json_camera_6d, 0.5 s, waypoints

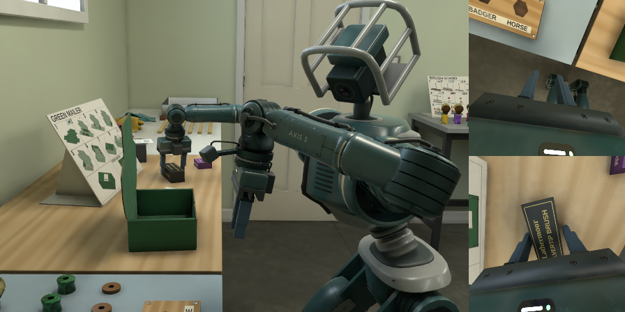R -218 50 1705, -11 91 40, 91 -7 41, 60. L 8 133 897, -19 96 21, -10 -23 97, 34. Base. Camera 481, 2 -97 -23
{"right": {"position": [-0.218, 0.050, 1.705], "rotation": [-0.398, -0.405, 0.823, 0.911, -0.072, 0.406], "gripper": 0.060}, "left": {"position": [0.008, 0.133, 0.897], "rotation": [-0.976, -0.164, -0.144, -0.103, -0.233, 0.967], "gripper": 0.034}, "base": [0.000, 0.000, 0.000]}

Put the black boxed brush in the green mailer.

{"right": {"position": [-0.218, 0.033, 1.700], "rotation": [-0.398, -0.405, 0.823, 0.911, -0.072, 0.406], "gripper": 0.046}, "left": {"position": [0.008, 0.133, 0.897], "rotation": [-0.976, -0.164, -0.144, -0.103, -0.233, 0.967], "gripper": 0.034}, "base": [0.000, 0.000, 0.000]}
